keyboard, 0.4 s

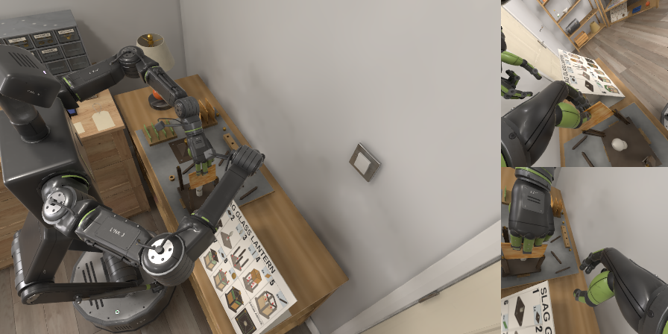R 41 787 594, -1 100 1, 18 -1 98, 41, tips 15 19 124, 24 75 126, 6 75 125, -10 41 66, -22 39 59. L -114 864 654, 2 100 -7, -48 7 88, 0, tips 15 -42 124, 23 -55 125, 6 -55 125, -10 -40 61, -20 -38 55. Base. Camera 1130, 6 78 62, 100 -8 0

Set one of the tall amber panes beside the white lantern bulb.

L> f15
